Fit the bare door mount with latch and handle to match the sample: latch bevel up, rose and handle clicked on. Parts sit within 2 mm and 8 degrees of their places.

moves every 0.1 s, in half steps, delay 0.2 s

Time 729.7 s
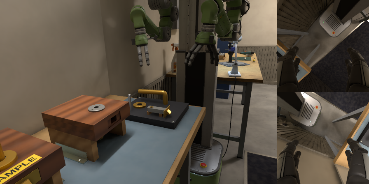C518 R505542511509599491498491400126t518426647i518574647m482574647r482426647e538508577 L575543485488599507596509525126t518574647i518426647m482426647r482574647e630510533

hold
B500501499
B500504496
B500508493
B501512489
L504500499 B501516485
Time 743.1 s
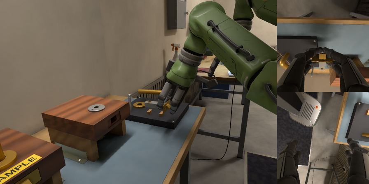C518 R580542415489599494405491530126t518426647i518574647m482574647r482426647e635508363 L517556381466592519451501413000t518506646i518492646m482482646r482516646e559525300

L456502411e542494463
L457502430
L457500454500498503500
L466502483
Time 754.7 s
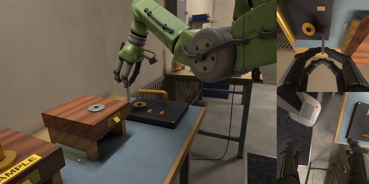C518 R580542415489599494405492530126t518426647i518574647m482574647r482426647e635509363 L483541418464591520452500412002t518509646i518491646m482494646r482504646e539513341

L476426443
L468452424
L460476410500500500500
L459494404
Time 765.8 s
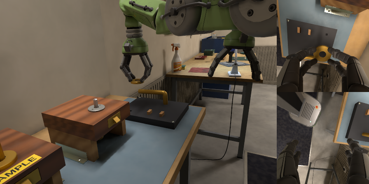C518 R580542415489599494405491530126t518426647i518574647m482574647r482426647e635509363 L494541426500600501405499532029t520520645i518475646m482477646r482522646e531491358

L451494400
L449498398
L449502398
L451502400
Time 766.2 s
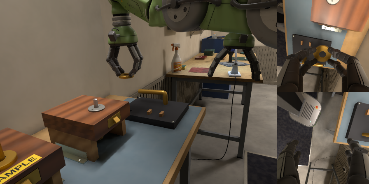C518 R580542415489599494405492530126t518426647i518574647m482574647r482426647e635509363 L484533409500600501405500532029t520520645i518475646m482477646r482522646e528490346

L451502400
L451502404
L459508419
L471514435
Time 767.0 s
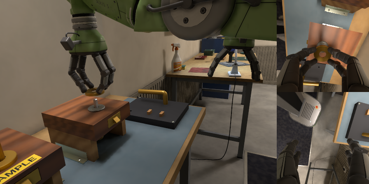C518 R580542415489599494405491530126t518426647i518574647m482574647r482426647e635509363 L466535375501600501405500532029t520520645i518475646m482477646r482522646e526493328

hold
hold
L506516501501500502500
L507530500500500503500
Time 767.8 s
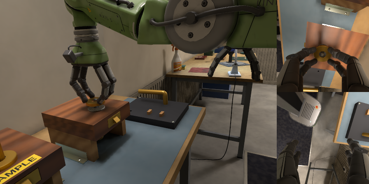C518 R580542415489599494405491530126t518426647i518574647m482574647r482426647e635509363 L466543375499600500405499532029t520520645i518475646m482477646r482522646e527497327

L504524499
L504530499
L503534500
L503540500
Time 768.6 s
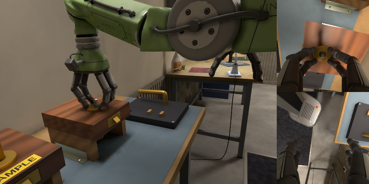C518 R581542414489599494405491529126t518426647i518574647m482574647r482426647e635509364 L466546375499600501405499532029t520519645i518474646m482477646r482521646e526500328

L504502499
L506496501
L506494501
hold
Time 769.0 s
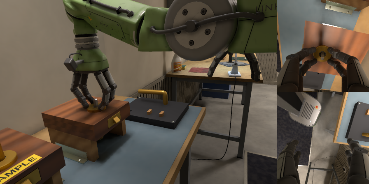C518 R580542415489599494405492530126t518426647i518574647m482574647r482426647e635509364 L466546375500600500405500532029t520519645i518474646m482476646r482521646e526500327

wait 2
Lt499468482i500549470m500548469r500454469
Lt499483493i500531487m500530487r500472487
Lt499503501i500506499m500504499r500498499
Lt499510502i500495501m500493501r500508501
Lt499512502m500492501r500510501
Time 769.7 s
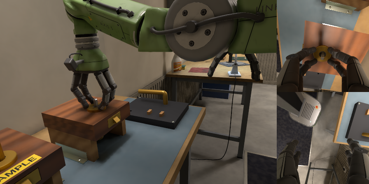C518 R580542415489599494405492530126t518426647i518574647m482574647r482426647e635509363 L466546375500600500405500532029t520520645i518475646m482477646r482521646e527500327

Lt499510501i500494501m500491501
Lt500503500i500497500m500497500r500504500
Li500499500
L503488498500496500500t500499500
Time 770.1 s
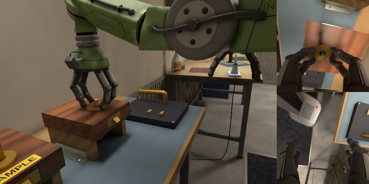C518 R580542415489599494405491530126t518426647i518574647m482574647r482426647e635509363 L466545375499600500405499532044t519531647i518471647m482470647r482530647e527499327

L506464498500488500500
L513450508503478500500t500495500i500505500m500505500r500495500
L527456520507472500500
L540472533510468500500t500495500
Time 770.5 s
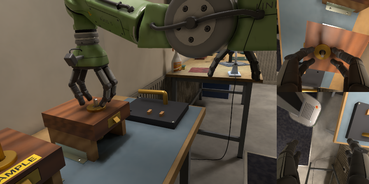C518 R580542415489599494405492530126t518426647i518574647m482574647r482426647e635509363 L466542375499600500404499529045t519531647i518470647m482470647r482530646e527498327

L549488541513466501500t500492498i500512497m500511497r500489497
L554500545513466501500t500499500i500501500m500501500r500499500
L555502546514466500500
L555502546514466500500
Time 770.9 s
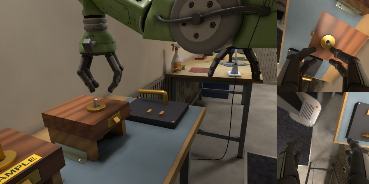C518 R580542415489599494405492530126t518426647i518574647m482574647r482426647e635509363 L473536381498600507400498507032t519524646i518476646m482476646r482524646e530498328

L557502548516466501500
L557504548516466501500
L555506549516466501500
L553508550514464502500
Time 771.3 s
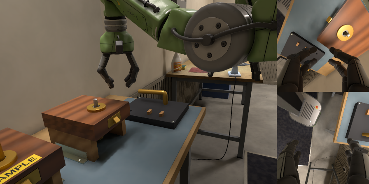C518 R580542415489599494405492530126t518426647i518574647m482574647r482426647e635509363 L484536391495599516402498482033t519525647i518475647m482475647r482525646e535506328

L556510554512464503500
L554514555511466505500
L552516556512466506500
L552518556510464507500
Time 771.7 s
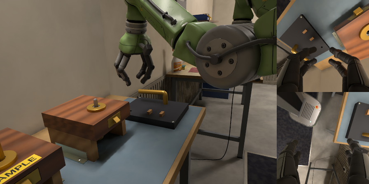C518 R580542415489599494405492530126t518426647i518574647m482574647r482426647e635509363 L494537402488596524410499457033t519525647i518475647m482475647r482525646e541513330

L554518558510464507500
L554518558510464507500
L554518558512464506500
L552518556512466506500
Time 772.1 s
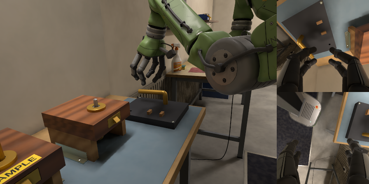C518 R580542415489599494405492530126t518426647i518574647m482574647r482426647e635509363 L504540414477594526423498436033t519525647i518475647m482475647r482525646e546517334

L551518554510466507500
L544524547509470506500
L536534536508478504500
L522540521504486502500
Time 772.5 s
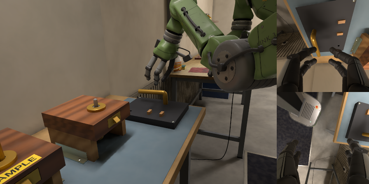C518 R580542415489599494405492530126t518426647i518574647m482574647r482426647e635509363 L514544426465590525442500419033t519525647i518475647m482475647r482525646e551518341

L511532509
L504520502
hold
hold
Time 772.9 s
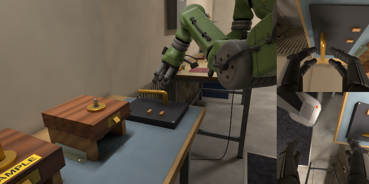C518 R580542415489599494405491530126t518426647i518574647m482574647r482426647e635509363 L519551431461589523452501412033t519525647i518475647m482475647r482525646e554519344

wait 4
L503500500
hold
hold
L503502500
L503504500
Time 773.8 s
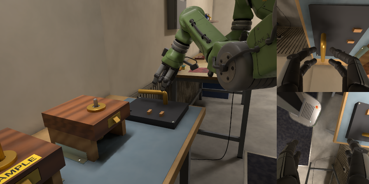C518 R580542415489599494405491530126t518426647i518574647m482574647r482426647e635509363 L519552431461589524451502413033t519525647i518475647m482475647r482525646e554520344

L503518500
L500532500
L500542500498498501500
L503540500
L504532499
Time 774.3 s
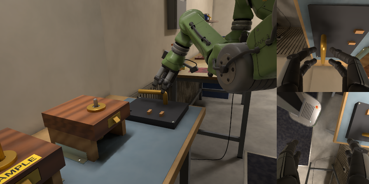C518 R580542415489599494405491530126t518426647i518574647m482574647r482426647e635509363 L519555432461589523451502413033t519525647i518475647m482475647r482525646e554521343

L503522500
hold
L503504500
hold
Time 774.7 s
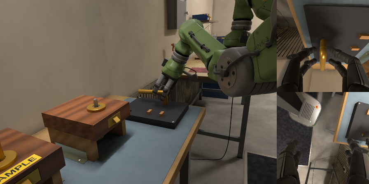C518 R580542415489599494405491530126t518426647i518574647m482574647r482426647e635509363 L519562432460589522452501412033t519525647i518475647m482475647r482525646e554522343

Lt500495500i500505500m500505500r500496500
hold
Lt500495500i500505500m500505500r500496500
Lt500495500i500505500m500505500r500496500
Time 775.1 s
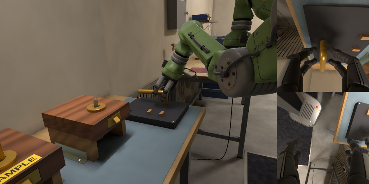C518 R580542415489599494405491530126t518426647i518574647m482574647r482426647e635509363 L519562432460589523452501412029t519522647i518477647m482477647r482523646e554523343

Lt500495500i500505500m500505500r500496500
Lt500495500i500505500m500505500r500496500
Lt499500500i500505500m500505500r500496500
Lt500501500i500501500m500505500r500496500
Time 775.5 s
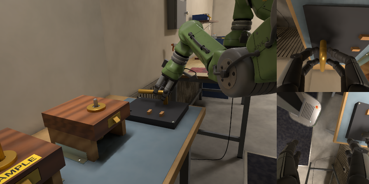C518 R580542415489599494405491530126t518426647i518574647m482574647r482426647e635509363 L519562432460589523452501412018t519517647i518483647m482483647r482518646e554523343

Lt500498499i500502499m500502499r500499500
Lt500482492i500523489m500522489r500478490
Lt500468482i500541473m500540473r500460474
Lt500461473i500551458m500550458r500450459
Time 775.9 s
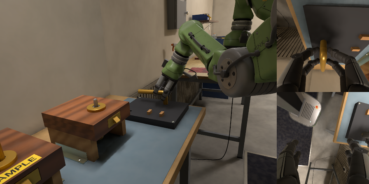C518 R580542415489599494405491530126t518426647i518574647m482574647r482426647e635509363 L519562432460589523452501412016t518517647i518484647m482485647r482517647e554523343

Lt500462474i500550459m500549460r500451461
Lt500463475r500452462
Lr500453463
hold
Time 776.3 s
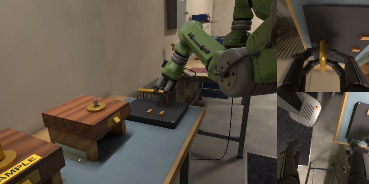C518 R580542415489599494405492530126t518426647i518574647m482574647r482426647e635509363 L519562432461589523452501412011t518513645i518486646m482487645r482514645e554523343

hold
L503478500
L502454499
L496432491501500502500
L486420480501502502500
L477408472501502502500
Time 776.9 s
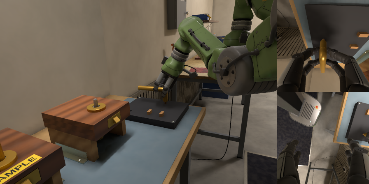C518 R580542415489599494405492530126t518426647i518574647m482574647r482426647e635509363 L518558432461589523452501412011t518513645i518486646m482487645r482514645e554521343

L471404467501502502500
L461412456500502503500
L452426446500502503500
L439448435
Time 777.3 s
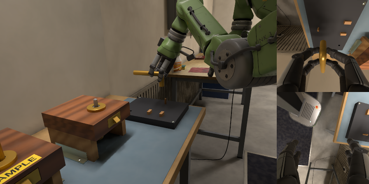C518 R580542415489599494405491530126t518426647i518574647m482574647r482426647e635509363 L514540427460588525451502413011t518513645i518486646m482487645r482514645e552518343

L432468428
L428486424
L427496422
L427502422
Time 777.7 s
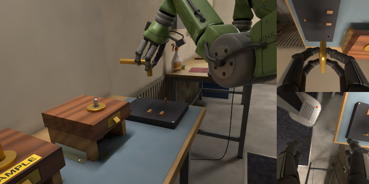C518 R580542415489599494405491530126t518426647i518574647m482574647r482426647e635509363 L501528414460588526450502414011t518513645i518486646m482487645r482514645e548516337

L427500422
L427500422
L427500422
L428502424
